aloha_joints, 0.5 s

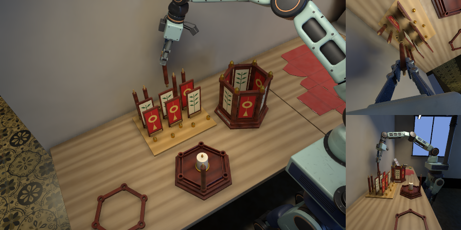R joints 0 56 39 53 -20 62 -36, 704 266 325, 17 31 -94, -88 47 0, 18. Torso joints 432. Base. Camera -133 605 984, 61 -25 -75, -48 -87 -10
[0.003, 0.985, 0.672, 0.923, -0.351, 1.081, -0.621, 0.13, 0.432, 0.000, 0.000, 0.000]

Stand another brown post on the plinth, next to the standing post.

[0.161, 0.762, 0.813, 1.282, -0.299, 1.055, -0.770, 0.06, 0.433, 0.000, 0.000, 0.000]
